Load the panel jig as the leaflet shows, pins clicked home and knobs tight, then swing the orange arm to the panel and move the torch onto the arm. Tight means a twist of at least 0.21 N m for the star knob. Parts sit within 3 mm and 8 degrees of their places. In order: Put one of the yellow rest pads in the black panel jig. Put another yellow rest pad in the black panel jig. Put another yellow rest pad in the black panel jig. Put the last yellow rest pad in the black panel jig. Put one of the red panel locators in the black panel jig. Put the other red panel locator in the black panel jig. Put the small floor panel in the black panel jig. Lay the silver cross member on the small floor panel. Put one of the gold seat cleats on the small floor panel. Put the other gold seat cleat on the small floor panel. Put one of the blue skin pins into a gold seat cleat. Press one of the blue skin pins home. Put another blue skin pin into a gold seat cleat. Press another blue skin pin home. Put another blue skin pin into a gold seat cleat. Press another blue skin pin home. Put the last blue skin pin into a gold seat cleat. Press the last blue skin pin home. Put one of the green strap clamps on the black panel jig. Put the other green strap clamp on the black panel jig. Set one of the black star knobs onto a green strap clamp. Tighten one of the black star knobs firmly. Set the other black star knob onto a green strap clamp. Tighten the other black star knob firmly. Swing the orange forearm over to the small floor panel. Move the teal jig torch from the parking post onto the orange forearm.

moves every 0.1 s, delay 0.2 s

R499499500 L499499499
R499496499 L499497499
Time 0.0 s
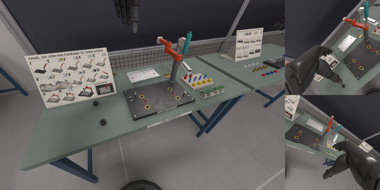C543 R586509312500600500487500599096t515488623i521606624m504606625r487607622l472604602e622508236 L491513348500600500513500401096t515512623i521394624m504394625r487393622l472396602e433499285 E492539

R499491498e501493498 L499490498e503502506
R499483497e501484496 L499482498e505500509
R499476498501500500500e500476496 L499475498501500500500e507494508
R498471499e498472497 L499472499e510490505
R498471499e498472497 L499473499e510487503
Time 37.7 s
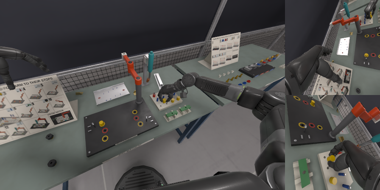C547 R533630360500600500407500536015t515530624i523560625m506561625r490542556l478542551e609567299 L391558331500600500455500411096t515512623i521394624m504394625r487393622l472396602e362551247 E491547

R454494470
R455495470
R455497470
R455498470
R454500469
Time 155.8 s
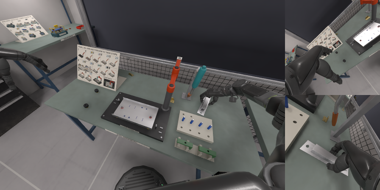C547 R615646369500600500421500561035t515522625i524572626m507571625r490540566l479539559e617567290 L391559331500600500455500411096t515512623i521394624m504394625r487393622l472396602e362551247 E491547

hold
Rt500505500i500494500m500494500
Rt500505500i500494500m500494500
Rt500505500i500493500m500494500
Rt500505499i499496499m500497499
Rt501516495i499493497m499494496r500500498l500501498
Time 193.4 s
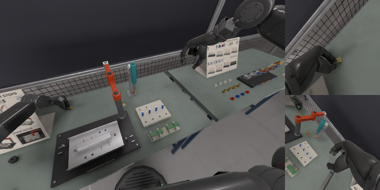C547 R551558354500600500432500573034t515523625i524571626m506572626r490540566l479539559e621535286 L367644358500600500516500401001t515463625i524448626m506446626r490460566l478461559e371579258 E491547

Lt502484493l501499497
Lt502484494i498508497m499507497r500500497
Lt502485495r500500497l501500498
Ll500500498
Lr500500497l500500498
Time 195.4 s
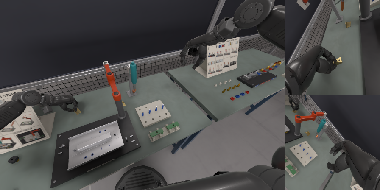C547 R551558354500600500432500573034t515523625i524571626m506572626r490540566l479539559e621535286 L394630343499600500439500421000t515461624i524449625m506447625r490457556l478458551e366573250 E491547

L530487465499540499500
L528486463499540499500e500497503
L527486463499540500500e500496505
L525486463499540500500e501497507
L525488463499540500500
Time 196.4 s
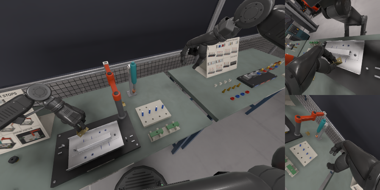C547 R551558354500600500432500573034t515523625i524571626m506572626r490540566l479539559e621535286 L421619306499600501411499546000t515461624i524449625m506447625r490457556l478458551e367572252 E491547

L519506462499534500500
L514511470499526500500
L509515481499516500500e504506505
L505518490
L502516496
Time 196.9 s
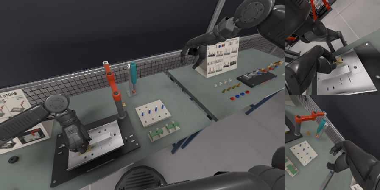C547 R551558354500600500432500573034t515523625i524571626m506572626r490540566l479539559e620535286 L431622287500600501450499587000t515461624i524449625m506447625r490457556l478458551e369576256 E491547

hold
hold
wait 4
Lt503484494i497509496
L499500500
hold
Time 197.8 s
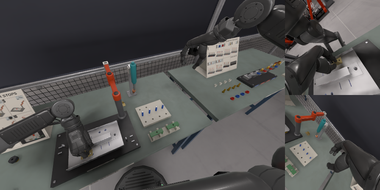C547 R551558354500600500432500573034t515523625i524571626m506572626r490540566l479539559e620535286 L432627285500600500453499588000t515461624i524449625m506447625r490457556l478458551e370578256 E491547

hold
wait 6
L500500500499500499500
L500500499496499496500
L500501499495498495500
L500503499
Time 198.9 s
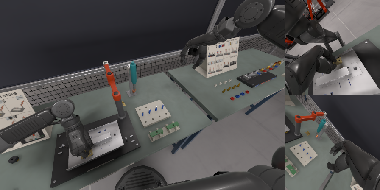C547 R551558354500600500432500573034t515523625i524571626m506572626r490540566l479539559e621535286 L432627285500600500453500588000t515461624i524449625m506447625r490457556l478458551e370578256 E491547

L500505500
L500505499
L500505499
L500504499
L500504500
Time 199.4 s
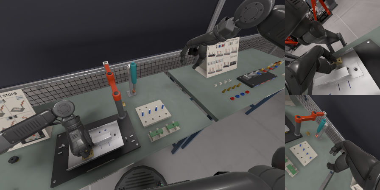C547 R551558354500600500432500573034t515523625i524571626m506572626r490540566l479539559e621535286 L432629285505600496452506587000t515461624i524449625m506447625r490457556l478458551e370579255 E491547

L500505500
L500505499
L499505499
L499504500
L500499499
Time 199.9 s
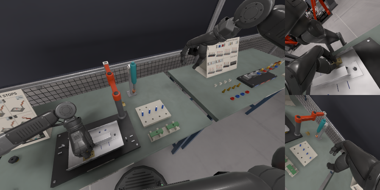C547 R551558354500600500432500573034t515523625i524571626m506572626r490540566l479539559e621535286 L432632285505600495452506587000t515461624i524449625m506447625r490457556l478458551e370580255 E491547

hold
hold
L499500500
hold
hold
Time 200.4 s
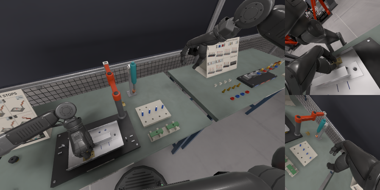C547 R551558354500600500432500573034t515523625i524571626m506572626r490540566l479539559e621535286 L432632285504600496452506587000t515461624i524449625m506447625r489457556l478458551e370580255 E491547

L499499500
L498498501
L498498501500499500500
L498499500
L499500499500499500500
hold
L500500500
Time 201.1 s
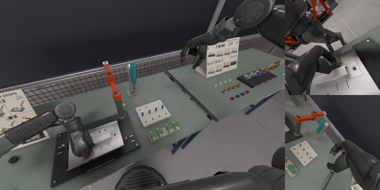C547 R551558354500600500432500573034t515523625i524571626m506572626r490540566l479539559e621535286 L431632285504600496451506587000t515461624i524449625m506447625r490457556l478458551e370580255 E491547

L500500500
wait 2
L500499499
hold
L501498499
L501499499
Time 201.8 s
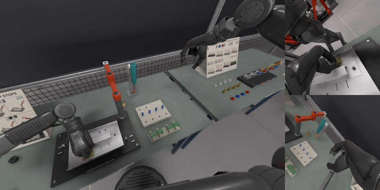C547 R551558354500600500432500573034t515523625i524571626m506572626r490540566l479539559e621535286 L431632286504600496450506587000t515461624i524449625m506447625r490457556l478458551e370580255 E491547

hold
L500501499
hold
hold
hold
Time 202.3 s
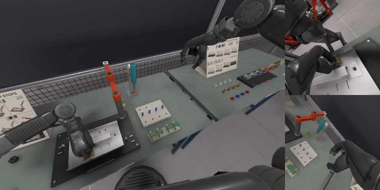C547 R551558354500600500432500573034t515523625i524571626m506572626r490540566l479539559e620535286 L432632285504600496450506587000t515461624i524449625m506447625r489457556l478458551e370580255 E491547

Lt502492497i498505498m500503498
Lt501500500i500501500m500501500
Lt500501500i500499500m500499500
Lt500501500i500498500m500498500
Lt500502500i500498500m500497500
Lt500502500i500497500m500497500
Lt500503500i500497500m500497500
Li500494500m500497500r500501502l500501501
hold
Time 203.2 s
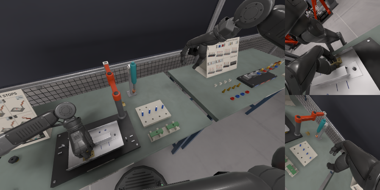C547 R551558354500600500432500573034t515523625i524571626m506572626r490540566l479539559e621535286 L432632285504600496450506587005t515464624i524446625m506443625r489457556l478458551e370580255 E491547

Lt500502500l500500501
L500498499t500502500r500500502l501500501
L500495499t500503501l501500501
L500490499
L500482499t500500501r500500502l500501503
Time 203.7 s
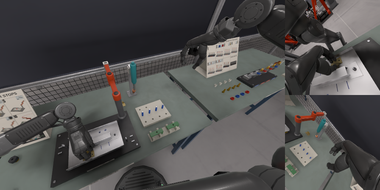C547 R551558354500600500432500573034t515523625i524571626m506572626r490540566l479539559e620535286 L432632285504600496450506587010t515465624i524440625m506440625r490458558l478459552e370580255 E491547

L500477504500500499500t500505500i500494500m500494500l500501504
L499476515501499497500t500508500i500490500m500490500r500503504
L499483529502497494500r500502504l500500503
L499493542503495491500l501500502
L499502550505493490500i500499500r500500502
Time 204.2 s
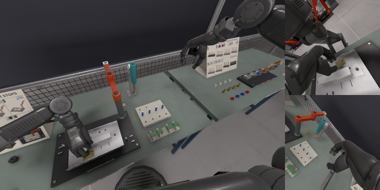C547 R551558354500600500432500573034t515523625i524571626m506572626r490540566l479539559e620535286 L432624288506600496450506586021t515471625i524435625m506435625r490459561l478460556e370577256 E491547

L499504552506493489500r500500502l501500501
L500505553507493489500e513505520
L502506553508493490500l500501501
L504508552509493491500
L507510552508494492500
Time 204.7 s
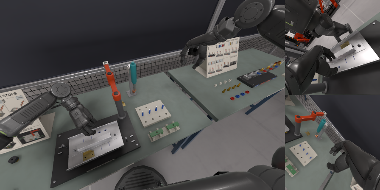C547 R551558354500600500432500573034t515523625i524571626m506572626r490540566l479539559e621535286 L433623312524597505442510581030t515476625i524431625m506431625r490460565l479460559e375580265 E491547

L511511550508494493500
L516511549509494494500
L520510547510494494500
L526509545511493494500e524505521
L528507542512493494500e523504518
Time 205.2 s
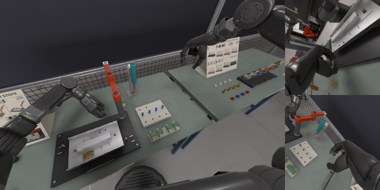C547 R551559354500600500432500573034t515523625i524571626m506572626r490540566l479539559e621535285 L438628339536591521435508576030t515476625i524431625m506430625r490460566l478461559e387584277 E491547

L529505538511493495500
L527504534510494496500
L523505528509495497500
L516508519507496498500
L509512511
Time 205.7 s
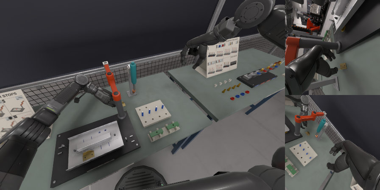C547 R551558354500600500432500573034t515523625i524571626m506572626r490540566l479539559e620535285 L452632361541582540428503569030t515476625i524431625m506430625r490460566l478461559e399587287 E491547

L503511504
hold
hold
hold
hold
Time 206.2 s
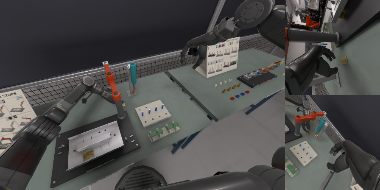C547 R551558354499600500432500573034t515523625i524571626m506572626r490540566l479539559e620535285 L456636367541579546425500567030t515476625i524431625m506430625r490460566l478461559e405588289 E491547

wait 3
L499499498
hold
hold
L499499499
hold
hold
L500505502500501500500
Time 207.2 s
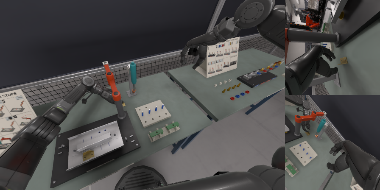C547 R551558354499600500432500573034t515523625i524571626m506572626r490540566l479539559e620535285 L456636367541579546425500566030t515476625i524431625m506430625r490460566l478461559e405589289 E491547

L501512505500503500500
L503517506
L503516504
L503513503
L501509501
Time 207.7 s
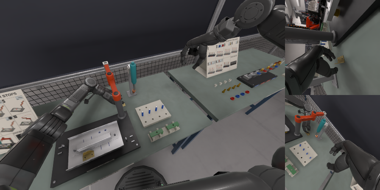C547 R551558354500600500432500573034t515523625i524571626m506572626r490540566l479539559e620535285 L457642369543579545427501569030t515476625i524431625m506430625r490460566l478461559e410588292 E491547

L501504500
L499501499
hold
Lt500496500i500503500m500502500
Lt500494500i500505500m500505500
Li500505500
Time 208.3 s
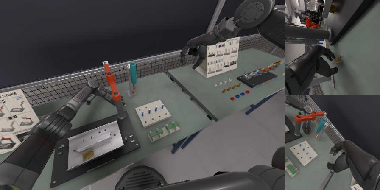C547 R550558354499600500432500573034t515523625i524571626m506572626r490540566l479539559e620535285 L458645370542579545427500568030t515476625i524431625m506430625r490460566l478461559e414589293 E491547

Lt500495500i500505500m500505500
Lt500495500i500505500m500505500
Lt500495500i500505500m500505500
Lt500495500i500506500m500505500
Lt500495500i500506500m500505500
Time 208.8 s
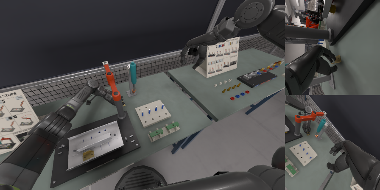C547 R551558354499600500432500573034t515523625i524571626m506572626r490540566l479539559e620535285 L458645369542579545427500568016t515468625i524438626m506437625r490460566l478461559e413589293 E491547

Lt500495500i500506500m500505500
Lt500495500i500506500m500505500
Lt500494500i500505500m500505500
Lt500496499i499502499m500501499
Lt501490496i498504497m500503497r500500499l501500499
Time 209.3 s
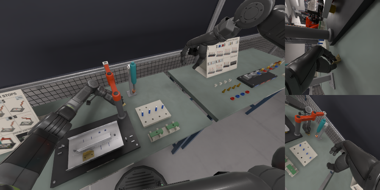C547 R551558354499600500432500573034t515523625i524571626m506572626r490540566l479539559e620535285 L458645369542579545427500568001t515461625i524446626m506444626r490460566l478461559e413589293 E491547

Lt502485493i498506496m500505496r500500497l501499497
Lt502484493i498506496m499506497
Lt502485495i498508497r500500497l501500497
Lt502486495r500500497l501500498
Ll500500498
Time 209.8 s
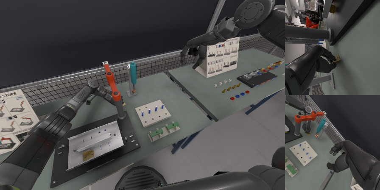C547 R551558354499600500432500573034t515523625i524571626m506572626r490540566l479539559e620535285 L458645369542579545427500568000t515459624i524447625m506445625r490460563l479460557e413589293 E491547

Lr500500497l500500498
hold
Lr500499497l500499498
hold
L496499497500498500500
L489498494500495500500r500499499l500499499
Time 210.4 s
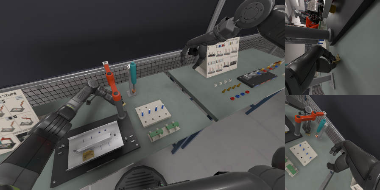C547 R551558354499600500432500573034t515523625i524571626m506572626r490540566l479539559e620535285 L458645369542579545427500568000t515459624i524447626m506445625r490460558l478460553e413589293 E491547

L481497490500492500500
L476497487501490500500e466507476
L473498485501489500500r500499499l500499499
L473499485500488500500
L473499485500488499500
